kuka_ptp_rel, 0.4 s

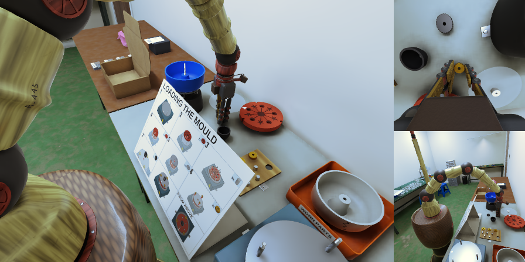R joints -16 47 27 65 0 41 -143, 700 191 24, -1 0 -100, 36 93 -1, 28. Torso joints 246. Base. Camera 141 -269 613, 49 54 -69, 74 -67 1

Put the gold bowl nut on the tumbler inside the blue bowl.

PTP_REL {A1 0.04, A2 -5.84, A3 -0.99, A4 2.94, A5 0.21, A6 3.70, A7 -3.95}
GRIP(0.0)
